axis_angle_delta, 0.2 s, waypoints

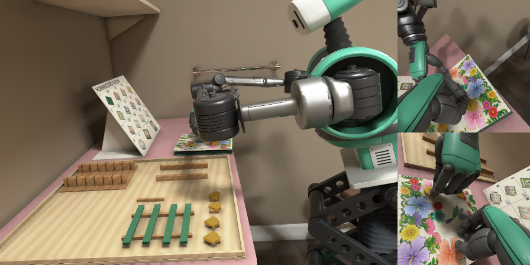R 564 -245 35, 0 0 -100, 50 86 0, 10, tips 15 34 125, 21 59 126, 4 60 125, -13 60 122, -28 62 109. L 501 -140 46, 1 -2 -100, -16 99 -2, 0, tips 16 -53 117, 21 -58 126, 5 -40 120, -13 -47 122, -28 -49 109. Base. Camera 181 981 385, 31 -92 -26, -95 -30 -7

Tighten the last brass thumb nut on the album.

right position: -0.1 -0.3 -2.0; rotation: -0.57 0.82 0.01 0.9; gripper: 2.0; thumb: 0.0 -0.6 0.1; index: 0.0 0.6 0.1; middle: 0.0 0.0 0.1; ring: 0.0 0.0 0.0; little: 0.0 0.0 0.0
left position: 0.1 0.1 -0.5; rotation: 0.72 0.64 -0.27 0.7; gripper: 1.6; thumb: -0.2 2.8 0.5; index: 0.1 -1.1 0.0; middle: -0.2 -2.6 0.6; ring: -0.1 -2.0 0.1; little: -0.1 -2.1 0.0
